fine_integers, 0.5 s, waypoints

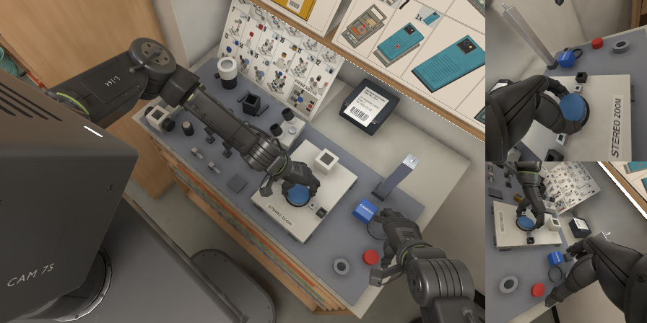R 421 -232 171, -1 0 -100, 76 65 0, 81, tips 13 -10 103, 18 89 104, 3 90 105, -11 90 102, -24 88 86. L 429 -20 47, -11 -13 -99, -71 70 -1, 52, tips 13 -8 104, 20 -72 105, 5 -72 105, -9 -35 47, -18 -36 43. Base. Camera 144 -141 883, 28 32 -91, 68 -73 -5
42118,-23236,17056,-13127,-28459,24,8060,1253,-1041,10327,1774,8901,10426,332,8962,10528,-1054,8992,10217,-2366,8785,8576,42919,-2043,4693,11558,-27513,1073,5150,1280,-789,10441,1998,-7178,10545,530,-7220,10534,-882,-3514,4728,-1836,-3554,4283,0,0,0

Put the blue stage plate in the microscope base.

42122,-23224,17055,-13128,-28462,38,8060,1252,-1034,10329,1776,8898,10428,330,8961,10529,-1056,8989,10218,-2367,8783,8577,43096,-1853,4331,11491,-27341,1161,3674,1364,-2343,10279,1914,-6327,10522,531,-6377,10428,-900,-3534,4708,-1787,-3468,4336,33,-86,-8
